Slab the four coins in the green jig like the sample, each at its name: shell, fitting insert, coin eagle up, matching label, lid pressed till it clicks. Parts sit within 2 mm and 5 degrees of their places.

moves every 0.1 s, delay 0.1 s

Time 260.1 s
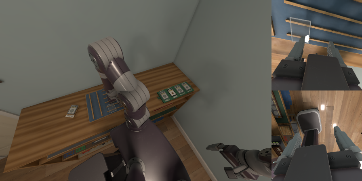C557 R604639240499600500552500414094e563535212 L462670326501600500589499545065e475547312 E559556

L479511492
L490508496
L497504499
hold
hold
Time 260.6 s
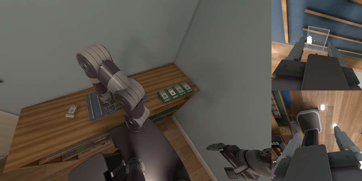C557 R604638240500600500552500414094e562534211 L454674324500600500589500545065e470550312 E559556

hold
hold
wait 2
L502500499
hold
L501499500
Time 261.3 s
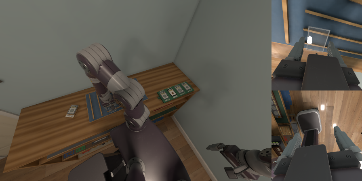C557 R604638240500600500552500414094e562534211 L455674323500600499589500545065e470550312 E559556

hold
L500500500
L500503499
L500506499500499499500
L501507499
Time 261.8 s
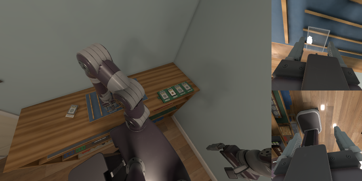C557 R604638240500600500552500414094e562534211 L454675323500600499589500545065e469551313 E559556

L501505500
L501503500
hold
hold
L500500499
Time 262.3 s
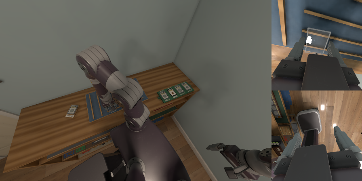C557 R604638240500600500552500414094e562534211 L455677324501600499589500546065e468552314 E559556

hold
hold
L501499500500500500485
hold
hold
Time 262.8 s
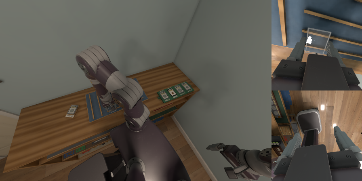C557 R604638240500600500552500414094e562534211 L455678323501600499589500546057e468553314 E559556

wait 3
L502495500501500501490
L505491501
L516489504500500500500
L529490508
L543494513500501500500
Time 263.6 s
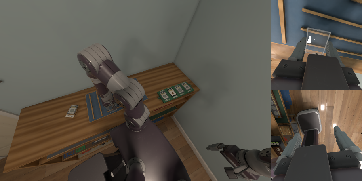C557 R604638240500600500552500414094e563534212 L459674325500600500589500546057e474549314 E559556

L553497517
L557499518500502499500
L558499518
L559500518
L559499517500501499500
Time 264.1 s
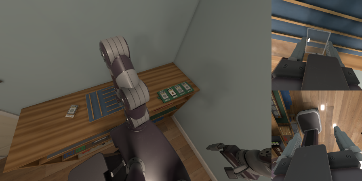C557 R604638240500600500552500414094e562534211 L485673333500600500590500544057e492547324 E559556

L558498517
L558497518
L558497518
L558497517500501499500
L559498516
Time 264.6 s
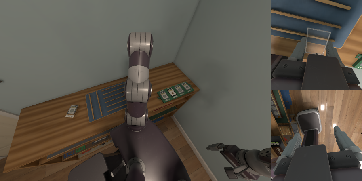C557 R604638240500600500552500414094e562534211 L515674342499600499590501544057e515548330 E559556

L559498516500501499500
L559498516500501499500
L559499516
L559500515500501498500
L558499515
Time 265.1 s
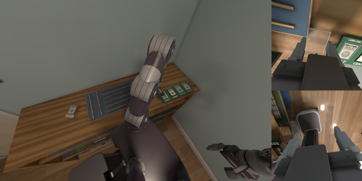C557 R604638240500600500552500414094e562534211 L545673351499600499591501542057e533552329 E559556

L557499515500501499500
L558499515500501499500
L558499515
L556500515500501499500
L548502513
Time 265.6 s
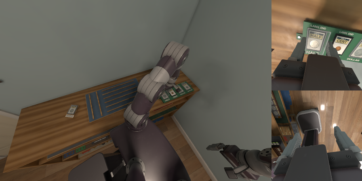C557 R604638240500600500552500414094e562535211 L574673359499600499591501541057e548561330 E559556

L538503510501501498500
L523505506501501498500
L511506503
hold
hold
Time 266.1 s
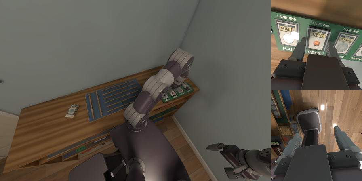C557 R604638240500600500552500414094e562534211 L588676363500600499592500540057e554567331 E559556

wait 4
L499499499
hold
hold
L499499499
hold
L499501499
L499504499
L499506500
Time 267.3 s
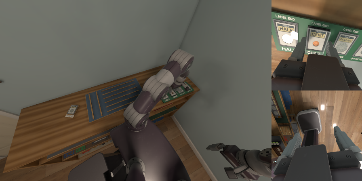C557 R604638240500600500552500414094e562535211 L588677363501600499592500540057e554568332 E559556

L499505500
L499503500
L499502499
hold
hold
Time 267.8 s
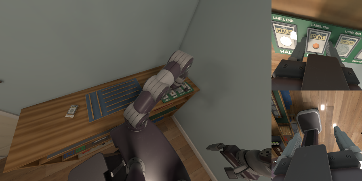C557 R604638240500600500552500414094e562534211 L588679363501600499592500540057e554569332 E559556

L499499499500500501500
hold
hold
hold
L499501499
L499504499
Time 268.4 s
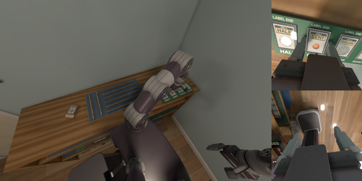C557 R604638240500600500552500414094e562534211 L588679363500600499592500540057e554569332 E559556

L499506499
L499509499
L499510499
L499510499
hold
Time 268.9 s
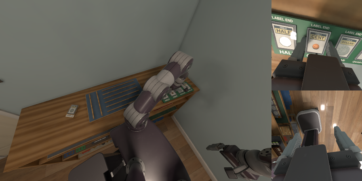C557 R604638241500600500552500414094e562535212 L589680364500600500592500540057e555570333 E559556

hold
L499502500
L499504499
L499504499
L499503499500500500510
hold
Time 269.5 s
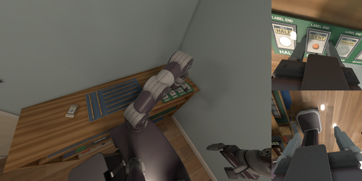C557 R604638240500600500552500414094e562535212 L588680363500600500592500540067e555570333 E559556

L499502499
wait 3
L499498499
L499493499
L500481498
L500470497500500499527
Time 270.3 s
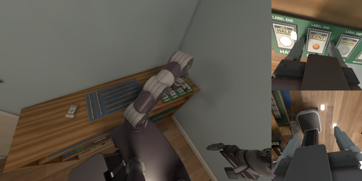C557 R604638240499600500552500414094e562534211 L588678363500600499592500540067e554568331 E559556

L502460493
L504454490
L506455484
L507460480
L508470479
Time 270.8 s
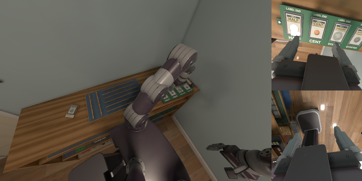C557 R604638240499600500552500414094e562534211 L590657358501600500592499540094e548555322 E559556

L507480482
L504490489
hold
hold
L499500499
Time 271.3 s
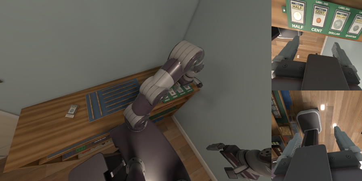C557 R604638240499600500552500414094e562535211 L593650352500600500592500540094e548552319 E559556

hold
hold
hold
hold
hold
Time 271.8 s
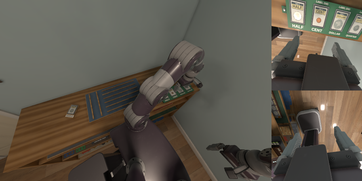C557 R604638240500600500552500414094e562535211 L593651352500600500592500540094e548552319 E559556

hold
hold
hold
hold
hold
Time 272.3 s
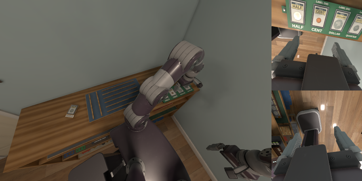C557 R604638240499600500552500414094e562535211 L593651352500600500592500540094e548552319 E559556

done
